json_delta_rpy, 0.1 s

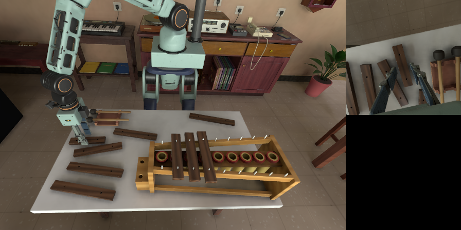R 426 -378 780, -1 0 -100, -100 -7 1, 45. Base. Camera 882 -42 1376, -71 6 -71, 3 100 5

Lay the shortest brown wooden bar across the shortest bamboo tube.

{"arm": {"position": {"x": -0.2, "y": 0.3, "z": -3.0}, "rotation": {"roll": 0.0, "pitch": -0.4, "yaw": 0.0}, "grip": 0.17}}
